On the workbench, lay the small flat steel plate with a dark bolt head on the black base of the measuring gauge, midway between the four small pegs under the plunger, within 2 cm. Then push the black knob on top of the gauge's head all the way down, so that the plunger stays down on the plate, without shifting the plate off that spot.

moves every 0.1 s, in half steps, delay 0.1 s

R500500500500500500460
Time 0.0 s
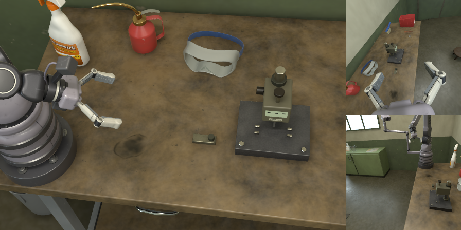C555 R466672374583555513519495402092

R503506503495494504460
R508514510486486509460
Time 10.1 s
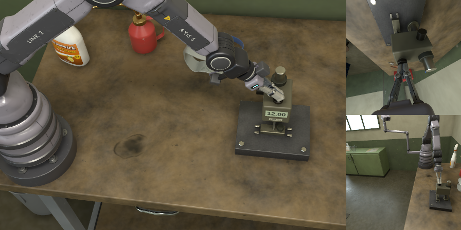C555 R544722411563578501498500600000

R464432499500500500540
R449428500500500500540
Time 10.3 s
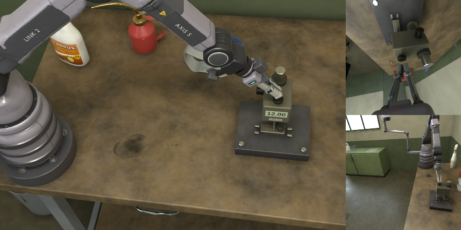C555 R542716411563578501498500600008

R441436498500500500540
R449452500500500500540
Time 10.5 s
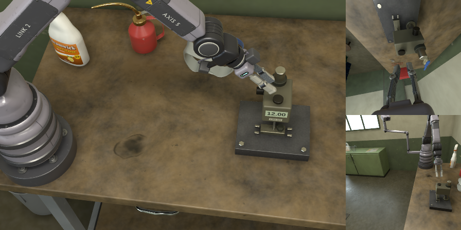C555 R538710411563578501498500600021

R466468499500500500540
R483484499500500500540
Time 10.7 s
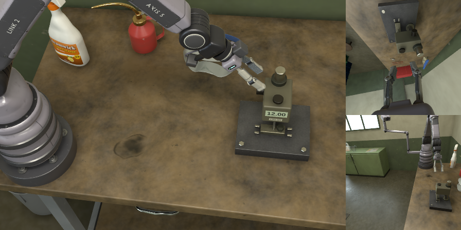C555 R532705411563578501498500600039

R494494500500500500540
R498500501500500500535
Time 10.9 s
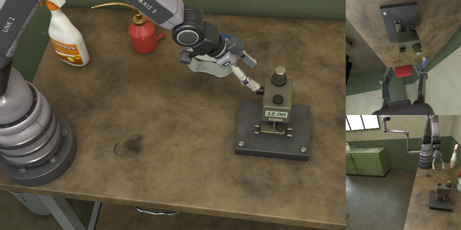C555 R530702410563577501498500600057

hold
hold
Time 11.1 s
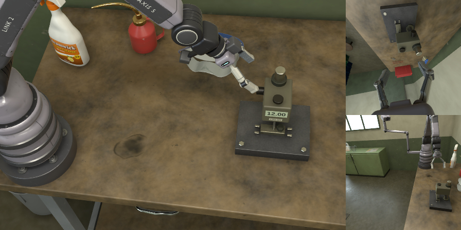C555 R530702411563577501498500600074

hold
hold
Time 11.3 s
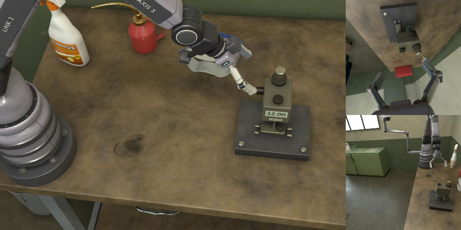C555 R530702411563577501498500600092

hold
hold
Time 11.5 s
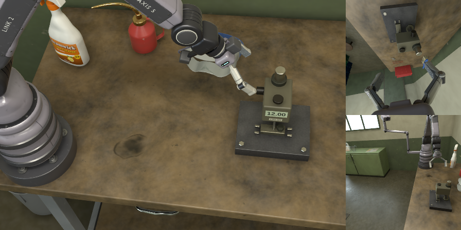C555 R530702411563577501498500600092

hold
hold
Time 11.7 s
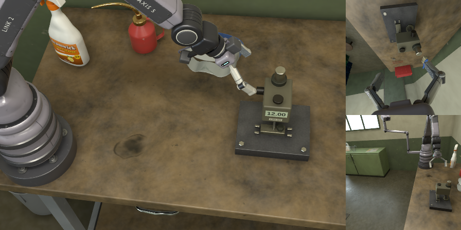C555 R530702411563577501498500600092

hold
hold
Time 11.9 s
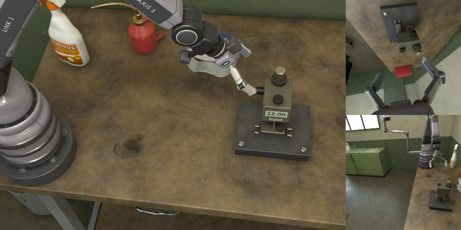C555 R530702411563577501498500600092

hold
hold
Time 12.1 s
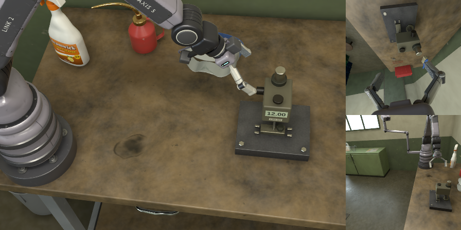C555 R530702411563577501498500600092

done
